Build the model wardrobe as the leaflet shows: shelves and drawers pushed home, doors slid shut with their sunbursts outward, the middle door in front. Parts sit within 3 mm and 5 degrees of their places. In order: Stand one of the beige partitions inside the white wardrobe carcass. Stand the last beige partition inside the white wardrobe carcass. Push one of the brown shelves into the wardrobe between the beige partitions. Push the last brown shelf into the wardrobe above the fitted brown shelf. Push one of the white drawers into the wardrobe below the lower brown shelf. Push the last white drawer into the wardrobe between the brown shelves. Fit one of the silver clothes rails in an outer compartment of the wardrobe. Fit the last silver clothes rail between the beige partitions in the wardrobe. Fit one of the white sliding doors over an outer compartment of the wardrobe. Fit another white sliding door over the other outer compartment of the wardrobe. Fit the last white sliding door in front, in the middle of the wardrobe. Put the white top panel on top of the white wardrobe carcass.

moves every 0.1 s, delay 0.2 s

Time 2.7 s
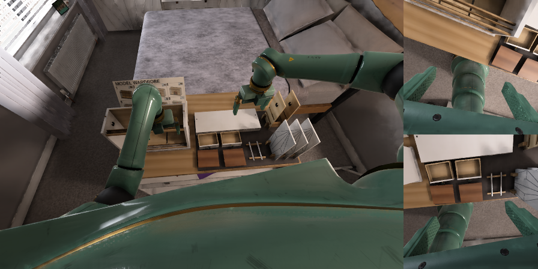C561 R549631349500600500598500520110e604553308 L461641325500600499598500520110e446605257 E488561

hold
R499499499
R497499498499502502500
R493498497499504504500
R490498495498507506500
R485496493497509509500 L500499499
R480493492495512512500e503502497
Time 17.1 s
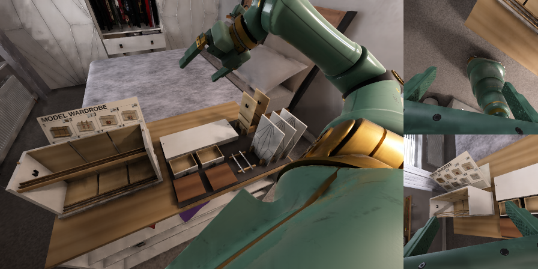C546 R498550356432569527572553544110e596548328 L390592250501600500575500567110e376540179 E457546

hold
R502501501500500500460
R508507508501500498460
R517514517502501496460
R526520526503502494460
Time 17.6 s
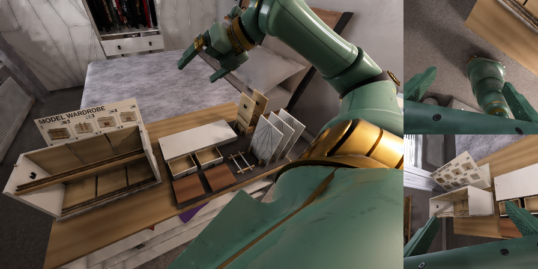C546 R497550356432569527572553545109e596548329 L390592249501600500574500567110e377540178 E457546

R532525532503502493463
R535528535503502492500
R536528536504503491500
R536527535504503491500
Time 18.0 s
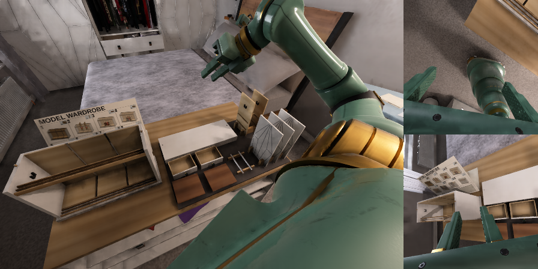C546 R507558366438572530576546545032e595560326 L390592249501600500574500567110e377540178 E457546

R536528535504503491500e497519493
R536528536504503491500e495517495
R535528536504503491500e495514496
R536527536504503491500e495511498
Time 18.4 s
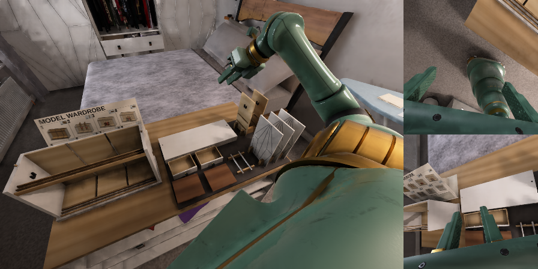C546 R522569381448577536582535545032e594570322 L390592249501600500574500567110e377540178 E457546

R536527535504503491500e494511499
R536527536504502491500e493510500
R536527536504502492500
R536527536504503492500
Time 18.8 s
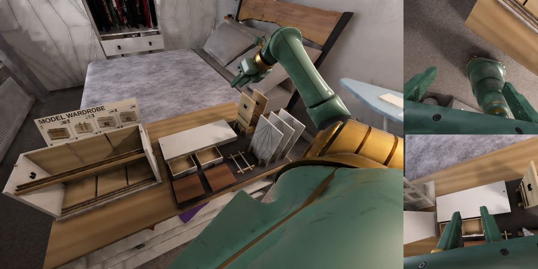C546 R537581396459581541587522543032e592575321 L390591249501600500574500567110e377540178 E457546

R536527535504503491500
R535528534505503491500
R532530532505503492500
R524532523503502494500
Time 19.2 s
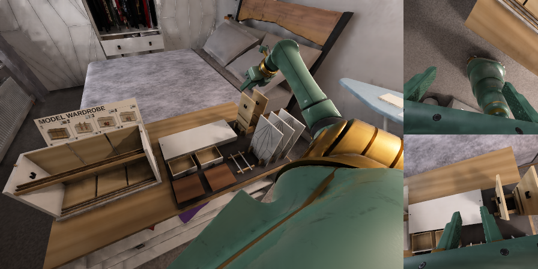C546 R552593411470583546590510541032e589577323 L390591249501600500574500567110e377540178 E457546

R514531514502501496500
R507520506
hold
hold
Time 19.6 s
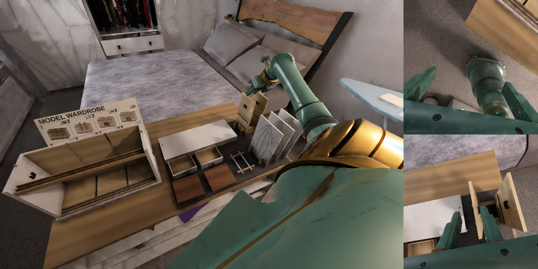C546 R562606421477584549592501540032e585579324 L390591249501600500574500567110e377540178 E457546

hold
hold
R500500500
R500503500
R500509500
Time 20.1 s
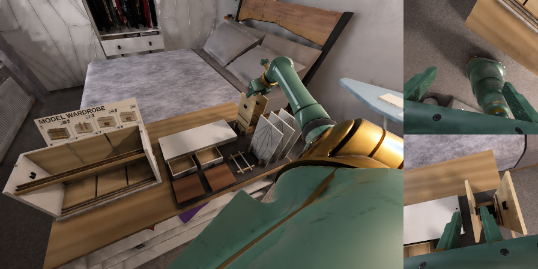C546 R563608421478584550592500539032e585580324 L390591249501600500574500567110e377540178 E457546

R500514500
R500515500500501500500
R500514500
R500514500e494508498
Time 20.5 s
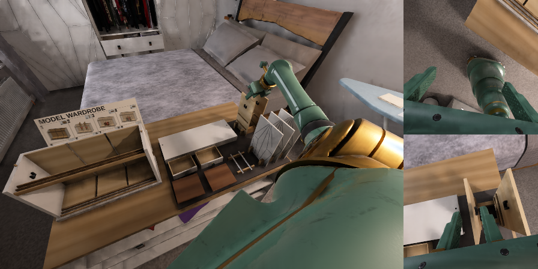C546 R563611422478584550592500539032e584581324 L390591249501600500574500567110e377540178 E457546

R500511500
hold
R500501500
R500500499500500500468
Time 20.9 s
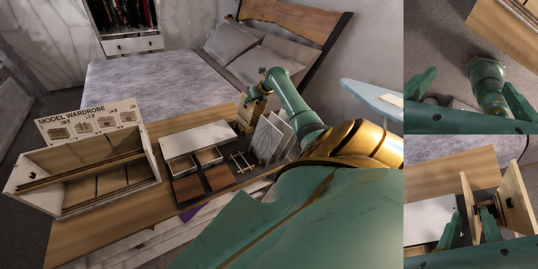C546 R563617422479584551592500539032e582584323 L390591249501600500574500567110e377540178 E457546

hold
hold
hold
hold
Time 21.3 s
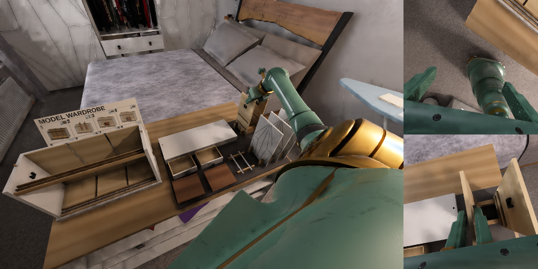C546 R563618422479584551592500538006e582584323 L390591249501600500574500567110e377540178 E457546

hold
R500487500
R500474500
R500465500
R499462499
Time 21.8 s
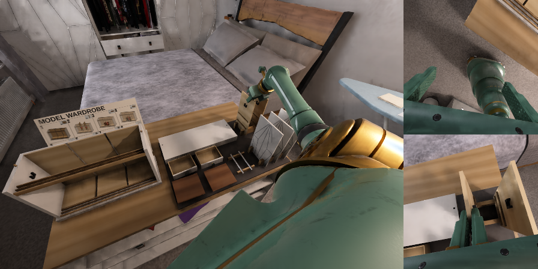C546 R563614422479584550592500538006e582583323 L390591249501600499574500567110e377540178 E457546

R496461498
R491461496
R480462492500501500500
R469462487500502500500
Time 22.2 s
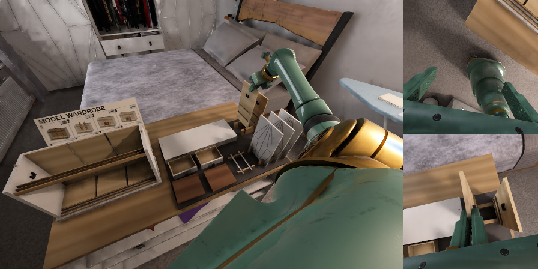C546 R562599421479584550592500538006e585577326 L390591249501600499574500567110e377540178 E457546

R463462484501503500500
R462463484e498484510
R461463484500502501500e496480512
R461463484500502501500e494476514
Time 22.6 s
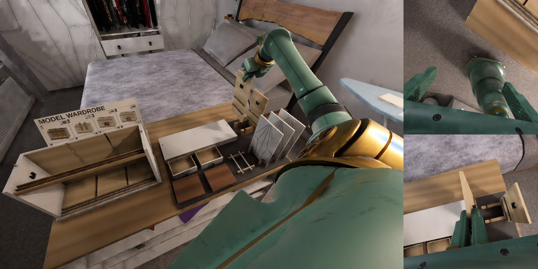C546 R549583416481584552594499535006e587570328 L390591249501600499574500567110e377540178 E457546

R461464483500502501500e491476515
R460465483500502501500e484481516
R459468483500502501500e475487518
R457470482501502501500
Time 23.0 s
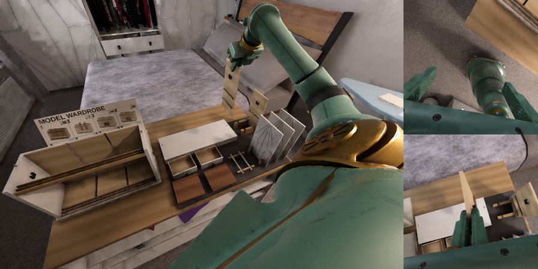C546 R532568409483584552595500532006e584561334 L390591249501600499574500567110e377540178 E457546

R454473481501503501500
R454475481500503500500
R452478480500502500500
R452482480500502501500
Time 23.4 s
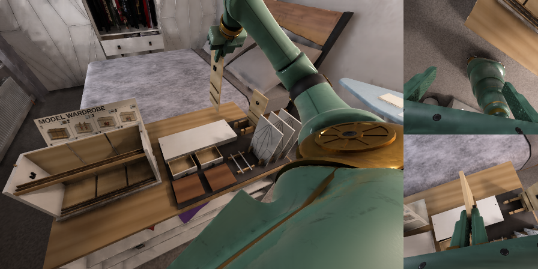C546 R514556401485584553596500528006e573556342 L390591249500600499574500567110e377540178 E457546

R452486479501503501500
R451489479501503501500e465480508
R450492479500503501500e466476506
R451495479500503501500
